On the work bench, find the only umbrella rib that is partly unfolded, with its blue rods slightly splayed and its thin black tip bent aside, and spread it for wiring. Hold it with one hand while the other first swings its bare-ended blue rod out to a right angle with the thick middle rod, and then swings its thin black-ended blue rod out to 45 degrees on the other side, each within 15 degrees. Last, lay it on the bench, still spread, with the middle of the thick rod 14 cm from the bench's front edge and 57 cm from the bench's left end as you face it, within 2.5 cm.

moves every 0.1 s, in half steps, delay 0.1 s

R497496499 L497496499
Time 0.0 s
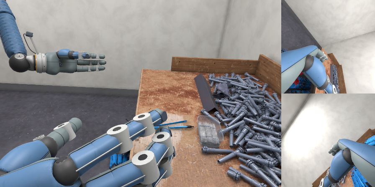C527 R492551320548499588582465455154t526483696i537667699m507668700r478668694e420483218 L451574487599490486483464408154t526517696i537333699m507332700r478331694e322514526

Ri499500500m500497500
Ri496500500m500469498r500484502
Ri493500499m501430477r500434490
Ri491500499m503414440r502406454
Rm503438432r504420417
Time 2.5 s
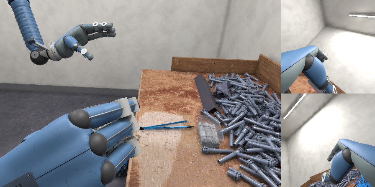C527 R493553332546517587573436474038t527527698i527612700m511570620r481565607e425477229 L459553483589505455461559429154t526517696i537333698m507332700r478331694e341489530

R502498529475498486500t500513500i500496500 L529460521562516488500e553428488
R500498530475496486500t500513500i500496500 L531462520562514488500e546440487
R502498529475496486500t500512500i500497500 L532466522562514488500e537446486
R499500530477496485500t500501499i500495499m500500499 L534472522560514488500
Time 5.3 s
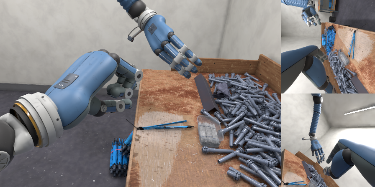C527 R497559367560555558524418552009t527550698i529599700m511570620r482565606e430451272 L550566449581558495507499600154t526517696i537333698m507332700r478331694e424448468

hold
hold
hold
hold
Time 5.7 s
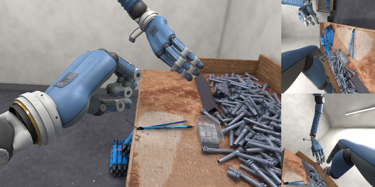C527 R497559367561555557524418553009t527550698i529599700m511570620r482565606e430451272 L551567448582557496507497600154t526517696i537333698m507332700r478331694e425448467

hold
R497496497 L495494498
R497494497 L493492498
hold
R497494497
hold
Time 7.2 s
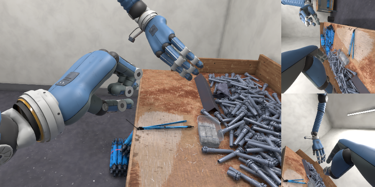C527 R498561369564555554522420556009t527550698i529599700m511570620r482565606e430452272 L551567448582557496507497600154t526517696i537333698m507332700r478331694e425448467

R508520527484506487500e510536503
R509522531482506485500e510538509
R508522533480506486500e510542503
R508522538477506485500e510542503
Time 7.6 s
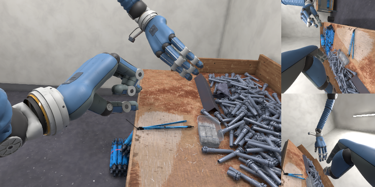C527 R501565374570555545518425564009t527550698i529599700m511570620r482565606e432456272 L551567448582557496507497600154t526517696i537333698m507332700r478331694e425448467

R508524538475506486500e510546503
R506524538475506484500e510548509
R505524541473504485500e509550507
R504522544473504485500e508552505
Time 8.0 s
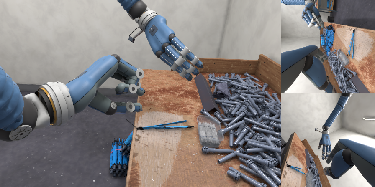C527 R503570380577554533514434574009t527550698i529599700m511570620r482565606e433462273 L551567448582557496507497600154t526517696i537333698m507332700r478331694e425447467

R502522544472502487500e508554504
R500520545472500487500e507554502
R497516544470498488500e506554500
R493514545470496490500e505552502
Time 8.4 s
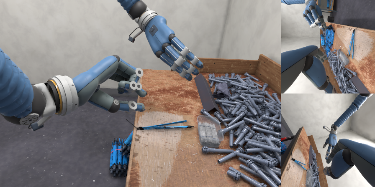C527 R504574388582552522511448585009t527550698i529599700m511570620r482565606e434469274 L551567448582557496507497600154t526517696i537333698m507332700r478331694e425448467

R493510545472496489500e504556500
R492508546473494491500e503554503
R492506546475492490500e503556501
R491504544476490492500e502554499
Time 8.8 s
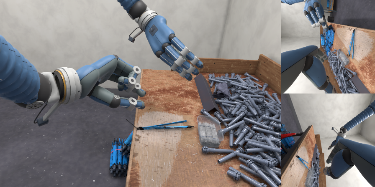C527 R504577396585550513507464593009t527550698i529599700m511570620r482565606e435477275 L551566448582557496507497600154t526517696i537333698m507332700r478331694e425447467

R490500542478488491500e501558497
R489496540480486493500e500550494
R489496538482486492500e499552498
R490492536485486493500e499548496
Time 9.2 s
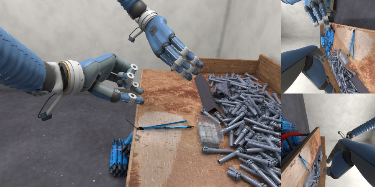C527 R503578403587548511500479598009t527550698i529599700m511570620r482565606e435484276 L551567448582557496507497600154t526517696i537333698m507332700r478331694e424447467

R489492534486488492500e498548501
R492488531489488493500e497544499
R493488528491488493500e497542497
R494488524492488495500e497536499
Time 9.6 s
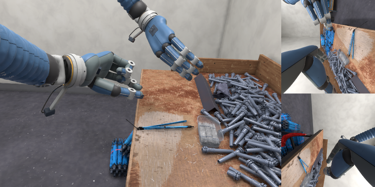C527 R502577410589545512492488599009t527550698i529599700m511570620r482565606e435489276 L551567448582557496507497600154t526517696i537333698m507332700r478331694e425447467

R493490520494490496500e497536497
R495490515494492496500e497528499
R496490512497494497500e498526505
R496492508497494497500e498522507
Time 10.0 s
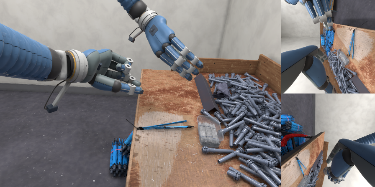C527 R501575414589543515487494599009t527550698i529599700m511570620r482565606e435494275 L551567448582557496507497600154t526517696i537333698m507332700r478331694e425447467

R496494506e498518507
hold
hold
hold
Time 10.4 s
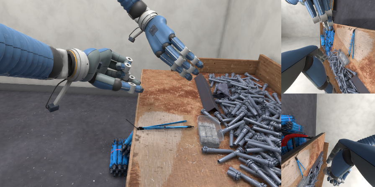C527 R501575415589543516485495599009t527550698i529599700m511570620r482565606e434495275 L551567448582557496507497600154t526517696i537333698m507332700r478331694e425447467

hold
R497502499 L497500497
R497512499e498524507 L497512497e512540493
R497528499e498540507 L497528499e511556494
R497546497e498556507 L497546499e511572494
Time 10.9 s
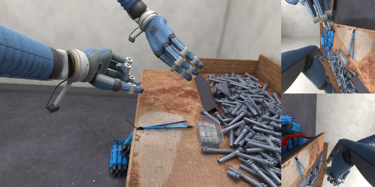C527 R501576415589542516484495599009t527550698i529599700m511570620r482565606e434496275 L551567448582557496507497600154t526517696i537333698m507332700r478331694e425448467

R497556497e498566507 L497558499e513582495
R497556499e498566507 L497556499e513580495
R497552499e499564509 L497552497e511576496
R497546499e499558509 L497544499e511572494
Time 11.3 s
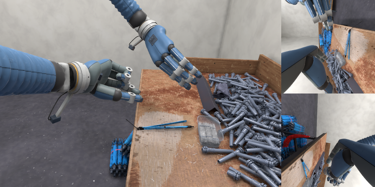C527 R501586415589543516484495599009t527550698i529599700m511570620r482565606e434506275 L551578448582557496507497600154t526517696i537333698m507332700r478331694e425458467

R497546497e499556509 L495544498e511572494
R497548497e498556507 L496546500e510572492
R499550498e498560507 L497548499e511576494
R499552498e499562509 L497550499e511576494
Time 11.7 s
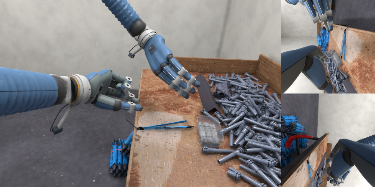C527 R501595415589542516484495599009t527550698i529599700m511570620r482565606e434515275 L551586448582557496507497600154t526517696i537333698m507332700r478331694e425467467

R497550499e498562507 L497550499e511576494
R497548499e498558507 L497548497e511574494
R497546499e498558507 L497546499500500500500e511572494
R497544499e498554507 L497542497e511570494
